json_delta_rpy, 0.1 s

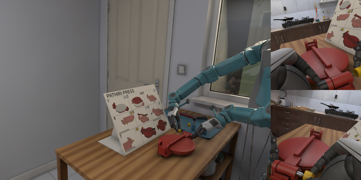R 480 -179 45, -29 50 -81, 71 69 17, 4, tips 16 34 125, 15 60 125, 6 45 62. L 407 -105 42, 50 -28 -82, -68 -71 -18, 7, tips 15 -31 124, 16 -60 125, 7 -45 63. Base. Camera 758 780 466, -3 -98 -21, -100 2 4

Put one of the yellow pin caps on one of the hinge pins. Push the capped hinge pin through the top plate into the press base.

{"right": {"position": {"x": -1.3, "y": 1.1, "z": 0.0}, "grip": 0.00}, "left": {"grip": 0.00}}
